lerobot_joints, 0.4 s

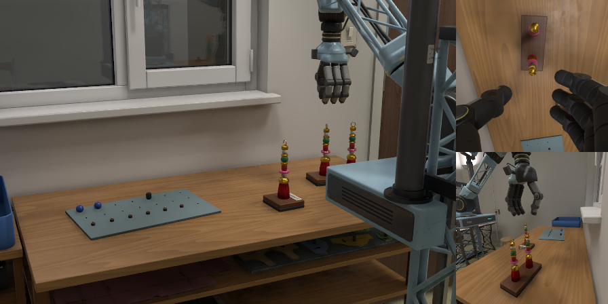R joints -22 42 -54 89 36 68 148, 757 -157 304, 0 1 -100, -99 13 0, 59, tips 0 -42 176, 30 40 178, 0 40 178, -30 40 178. Torso joints 485. Base. Camera -875 940 629, 88 -39 -26, -41 -91 0
{"j1.pos": -22.1, "j2.pos": 41.7, "j3.pos": -54.3, "j4.pos": 89.0, "j5.pos": 36.0, "j6.pos": 68.0, "j7.pos": 148.5, "grip.pos": 39, "thumb_x.pos": 0.0, "thumb_y.pos": -41.9, "thumb_z.pos": 176.0, "index_x.pos": 30.3, "index_y.pos": 40.4, "index_z.pos": 177.9, "middle_x.pos": 0.0, "middle_y.pos": 40.4, "middle_z.pos": 178.1, "ring_x.pos": -30.3, "ring_y.pos": 40.4, "ring_z.pos": 177.7, "t1.pos": 485.1, "forward.pos": 0.0, "left.pos": 0.0, "turn_left.pos": 0.0}

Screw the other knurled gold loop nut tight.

{"j1.pos": -22.2, "j2.pos": 40.9, "j3.pos": -54.8, "j4.pos": 87.8, "j5.pos": 35.1, "j6.pos": 69.8, "j7.pos": 149.1, "grip.pos": 39, "thumb_x.pos": 0.0, "thumb_y.pos": -42.6, "thumb_z.pos": 176.1, "index_x.pos": 30.3, "index_y.pos": 40.8, "index_z.pos": 177.9, "middle_x.pos": 0.0, "middle_y.pos": 40.8, "middle_z.pos": 178.1, "ring_x.pos": -30.3, "ring_y.pos": 40.8, "ring_z.pos": 177.7, "t1.pos": 485.1, "forward.pos": 0.0, "left.pos": 0.0, "turn_left.pos": 0.0}
